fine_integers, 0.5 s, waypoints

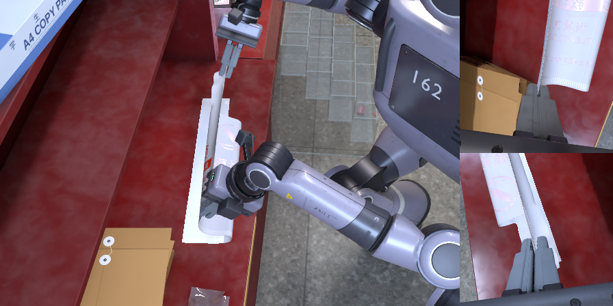R 239 -494 120, 58 17 -79, 61 -73 30, 6. L 492 -208 125, 32 -48 -82, -59 58 -57, 2. Camera 757 307 968, -34 -54 -77, -80 60 -7
23910,-49400,12040,26847,11208,9818,587,49234,-20763,12459,-10649,26757,-8924,154

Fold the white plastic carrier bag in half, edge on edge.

24879,-50411,10680,26695,10823,9565,0,50262,-21681,11153,-10457,26434,-9544,0
